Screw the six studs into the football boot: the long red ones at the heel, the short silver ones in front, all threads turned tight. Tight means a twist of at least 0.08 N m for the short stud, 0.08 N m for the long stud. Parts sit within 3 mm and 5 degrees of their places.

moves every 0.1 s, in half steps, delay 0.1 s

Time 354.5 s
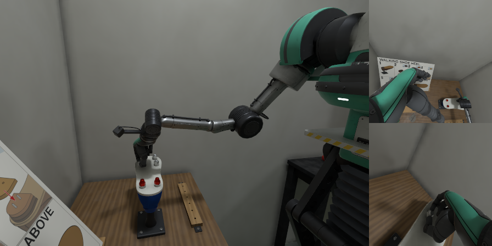C514 R458580406499600501446499584006t518531607i518562608m507543565r490540559l478540553e555535407 L490460306486568572585471543096t515512623i521394624m504394625r487393622l472396602e557491253

R499500503499404498500i500505499m500500501r500500501l500500501
R501498502498398501500t500499499i500501499m500500507r500500504l501500505
R500498500498410501500t499505500i500495500m499500509r500501507l501499507
R498498501498430501500i500495500
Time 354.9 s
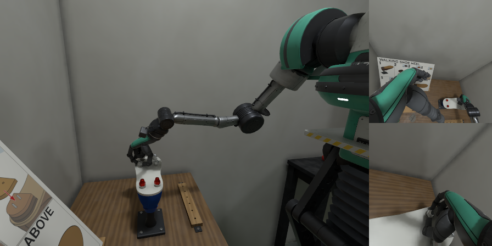C514 R458580406500600502405500531012t518528606i518566608m507543567r490539560l478540554e563534424 L490460306486568572585471543096t515512623i521394624m504394625r487393622l472396602e557491253

R498498501498456501500i500495500
R500498500498480501500t500502500i500500499
Rt500497499i500499499
Rt500500498i501496498m500501499r500500499l500500499
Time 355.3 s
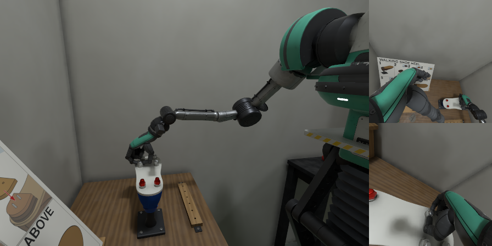C514 R458580406499600502400500496005t517532607i518562608m506543574r490540566l479539560e564530431 L490460306486568572585471543096t515512623i521394624m504394625r487393622l472396602e557491253

R500500500t500503497i501493497m500500497r500500497l500500497
Rt501506497i502492496l501500497
Rt501505498m500500497r500500497
R502500499500508500500t501508497i502490495m500500497r500500497l501501497
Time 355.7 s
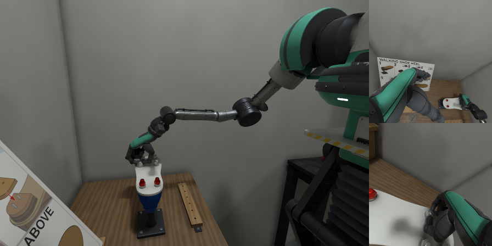C514 R458580406499600501400499496004t517532605i518561607m506543572r490540563l479539558e564530431 L490460306486568572585471543096t515512623i521394624m504394625r487393622l472396602e557491253

R504500498500534500500t501513495i502486493m501500497
R504500498499566498500t501513494i502485492m501500497r500500497
R504502498499592498500t502514494i503484492m500500497r500500497l500500498
R504502498500610500500i503484491m500500497l500500498
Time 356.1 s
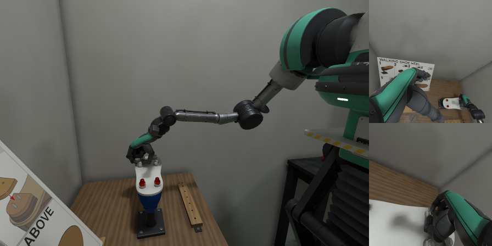C514 R458580406500600501402500521004t518533605i518561608m507543568r490540560l479540555e564533426 L490460306486568572585471543096t515512623i521394624m504394625r487393622l472396602e557491253

R504502498502618499500t502514493m500500497r500501497l500500498e451504404
R503502496502614499500m500500497l500501498
R500504496502600499500
R500504496502578499500
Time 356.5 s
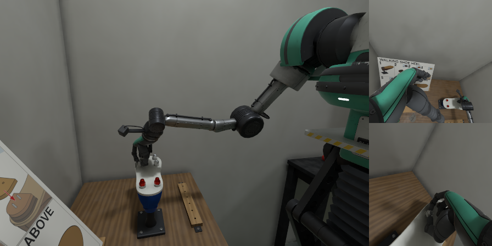C514 R459579406499600500449500586004t516533606i522561609m507543564r490541557l479540552e555535407 L490460306486568572585471543096t515512623i521394624m504394625r487393622l472396602e557491253

R501504497502544499500i499484490m500502499r499501499l500501499
R500504500501516497500t505510495i498487492m500501499
Rt503503499i499496498m500500501r500501500l500500501
Rt502499500i503500500m500499501r501499501l500499501
